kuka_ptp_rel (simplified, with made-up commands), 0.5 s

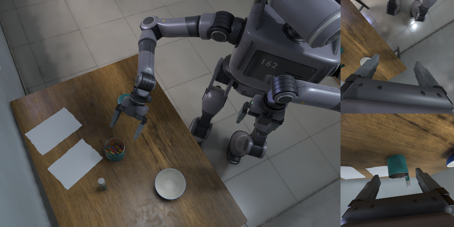R joints -7 66 5 112 -137 58 -145, 476 -481 95, 69 -13 -71, 19 98 1, 94. L joints 118 -3 -91 71 117 -97 76, 400 -54 319, 0 0 -100, 0 100 0, 94. Torso joints 313. Camera 920 -289 1146, -48 -4 -88, -30 95 12

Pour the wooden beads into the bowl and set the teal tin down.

R: PTP_REL {A1 18.79, A2 -8.75, A3 -15.80, A4 -17.29, A5 -3.07, A6 -4.14, A7 -8.08}
L: PTP_REL {A1 -0.02, A2 0.11, A3 -0.01, A4 0.22, A5 -0.02, A6 0.09, A7 0.10}
